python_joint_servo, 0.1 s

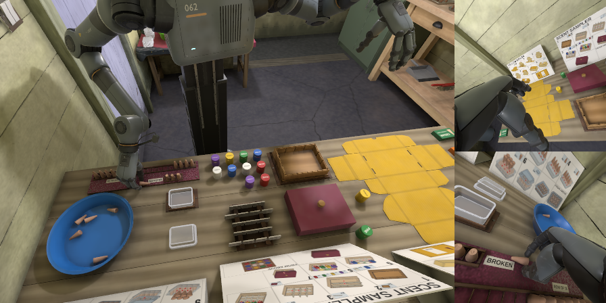R joints -46 49 -17 122 -17 -46 82, 291 -380 845, -1 1 -100, 86 -51 -1, 8, tips 17 29 124, 25 64 125, 6 44 71, -13 40 63. L joints -25 60 57 126 -107 92 -167, 371 420 1226, 1 0 -100, -98 -17 -1, 96, tips 17 13 122, 29 -106 123, 6 -107 125, -18 -107 121. Torso joints 788. Base. Camera 796 -207 1551, -59 21 -78, 35 94 -1
right.servo_j([-0.807, 0.862, -0.300, 2.135, -0.294, -0.808, 1.428])
right.gripper.move(0.008)
right.move_thumb(0.017, 0.029, 0.124)
right.move_index(0.025, 0.064, 0.125)
right.move_middle(0.006, 0.044, 0.071)
right.move_ring(-0.013, 0.040, 0.063)
left.servo_j([-0.442, 1.043, 0.989, 2.205, -1.859, 1.601, -2.914])
left.gripper.move(0.096)
left.move_thumb(0.017, 0.013, 0.122)
left.move_index(0.029, -0.106, 0.123)
left.move_middle(0.006, -0.107, 0.125)
left.move_ring(-0.018, -0.107, 0.121)
torso.move(0.788)
base.move(0.000, 0.000, 0.000)

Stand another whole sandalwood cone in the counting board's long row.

right.move_index(0.025, 0.063, 0.125)
right.move_middle(0.006, 0.044, 0.074)
right.move_ring(-0.013, 0.040, 0.066)
